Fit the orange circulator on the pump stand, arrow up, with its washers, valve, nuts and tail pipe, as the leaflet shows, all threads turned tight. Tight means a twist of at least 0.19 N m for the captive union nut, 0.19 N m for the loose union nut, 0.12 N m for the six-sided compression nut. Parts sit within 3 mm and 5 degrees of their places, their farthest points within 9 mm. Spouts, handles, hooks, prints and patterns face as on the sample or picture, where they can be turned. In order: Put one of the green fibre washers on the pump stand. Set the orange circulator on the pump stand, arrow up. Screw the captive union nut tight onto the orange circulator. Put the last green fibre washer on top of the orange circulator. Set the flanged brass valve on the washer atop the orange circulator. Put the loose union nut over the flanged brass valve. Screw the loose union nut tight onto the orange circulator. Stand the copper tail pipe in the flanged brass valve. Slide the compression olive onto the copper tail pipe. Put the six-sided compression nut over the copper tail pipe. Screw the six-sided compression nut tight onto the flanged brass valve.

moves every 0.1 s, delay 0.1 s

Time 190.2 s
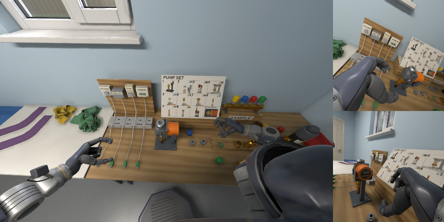C548 R575641335429570504451446568030t516515612i516578608m506543574r490540566l479539559e586625254 L441614295583548529534500406066t515494624i524413625m506413625r490460566l479461559e379547200 E486549

R527528497500500482500t500500497
R528533498500500482500e511493498
R527538498501500482500e510494499
R526541499501500483500e506496501
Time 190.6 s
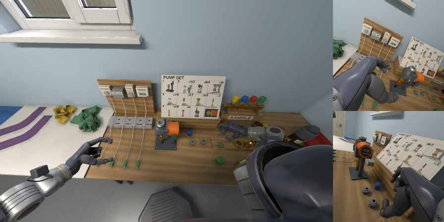C548 R590657335453588504437463568030t516516607i516578607m506544574r490540566l478539560e592621254 L441614295583548529534500406066t515494624i524413625m506413625r490460566l479461559e379547200 E486549

R525542499501500485500e504497503
R524542500501500485500e504497505
R520535500501500487500
R515526499501500490500
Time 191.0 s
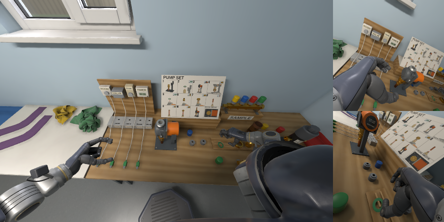C548 R600674335472596505431476568030t516516607i516578607m506544574r490540566l478539560e593620255 L441614295583548529534500406066t515494624i524413625m506413625r490460566l479461559e379547200 E486549

R509515499
R503505499500500498500
hold
hold
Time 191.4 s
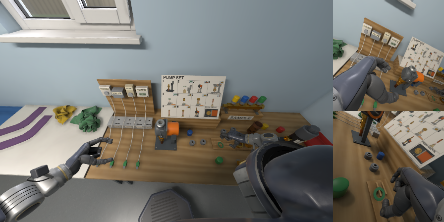C548 R603680335478597505429480567030t516516607i516578607m506544574r490540566l478539560e594620256 L441614295583548529534500406066t515494624i524413625m506413625r490460566l479461559e379547199 E486549

hold
hold
R499499500
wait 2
R497513500499500499500
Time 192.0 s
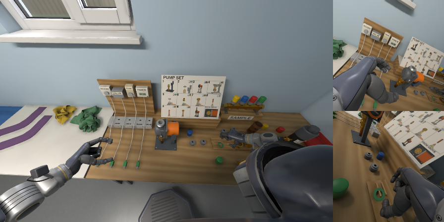C548 R603679335478597505429480568030t516516607i516578607m506544574r490540566l478539560e593620256 L441614295583548529534500406066t515494624i524413625m506413625r490460566l479461559e379547200 E486549

R494527501497500498500
R494529501
R496522501499500499500
R497516500
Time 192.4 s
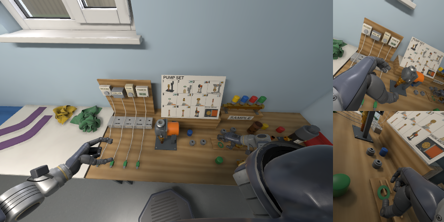C548 R601689336480598502429483568030t516516607i516578607m506544574r490540566l478539560e592620260 L441614295583548529534500406066t515494624i524413625m506413625r490460566l479461559e379547200 E486549

R498510499
R499505499
hold
hold
